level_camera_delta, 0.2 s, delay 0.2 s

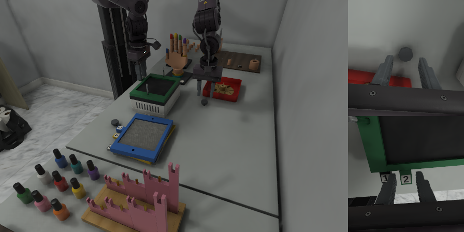R -144 395 802, 0 100 0, -36 0 -93, 32. L 132 438 717, 0 100 0, -96 0 27, 42. Base. Camera 495, 0 61 79, 100 0 0

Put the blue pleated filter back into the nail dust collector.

R497479480500499500500 L500500500 B500500500
